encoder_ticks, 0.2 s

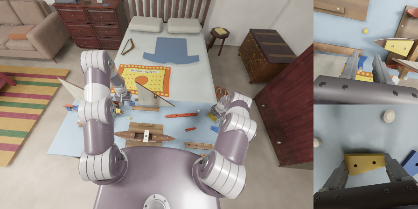R joints 25 82 15 49 0 34 -144, 505 -401 15, 0 0 -100, -88 -48 0, 79. L joints 10 59 -5 103 0 23 -10, 477 263 162, 0 0 -100, 0 100 0, 34. Torso joints 833. Base. Head 5 57. Camera 13 5 915, 54 5 -84, 9 -100 0
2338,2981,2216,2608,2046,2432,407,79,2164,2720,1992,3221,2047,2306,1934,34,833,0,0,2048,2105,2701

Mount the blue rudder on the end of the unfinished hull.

2330,2888,2254,2689,2046,2405,367,69,2153,2771,1966,3117,2047,2384,1945,34,833,0,0,2048,2105,2701
